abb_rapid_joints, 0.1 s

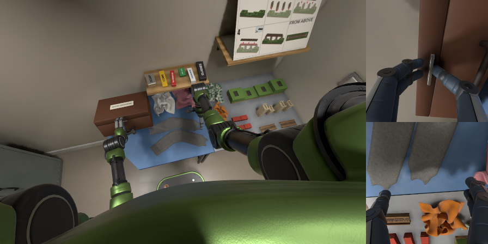R joints 0 21 54 0 -115 0, 502 -222 101, 0 0 -100, 100 0 0, 126, tips 0 -75 146, 12 74 147, -12 74 147. L joints 7 -15 97 5 -51 -9, 549 255 197, 95 0 -31, -31 0 -95, 12, tips 0 16 145, 12 -14 147, -12 -13 147. Torso joints 845. Base. Camera 94 -14 1027, 40 -10 -91, -24 -97 0
T_ROB_R: MoveAbsJ [0.2,20.8,54.5,-0.1,-115.2,-0.2], vmax, fine, tool0;
T_ROB_R: g_MoveTo 126.1;
T_ROB_R: Set_thumb [0.0,-74.8,145.6];
T_ROB_R: Set_index [11.5,73.6,146.7];
T_ROB_R: Set_middle [-11.5,73.6,146.7];
T_ROB_L: MoveAbsJ [7.1,-14.5,97.3,4.8,-50.9,-9.1], vmax, fine, tool0;
T_ROB_L: g_MoveTo 12.1;
T_ROB_L: Set_thumb [0.0,15.7,145.4];
T_ROB_L: Set_index [11.5,-13.6,146.5];
T_ROB_L: Set_middle [-11.5,-13.4,146.8];
Set_torso [844.8];
Set_base [0.0,0.0,0.0];

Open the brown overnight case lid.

T_ROB_R: MoveAbsJ [0.2,20.7,54.7,-0.1,-115.3,-0.2], vmax, fine, tool0;
T_ROB_L: MoveAbsJ [6.9,-14.4,99.1,4.1,-53.8,-8.6], vmax, fine, tool0;
T_ROB_L: g_MoveTo 0.0;
T_ROB_L: Set_thumb [0.0,6.0,141.4];
T_ROB_L: Set_index [11.5,-13.9,146.6];
T_ROB_L: Set_middle [-11.5,-13.8,146.9];
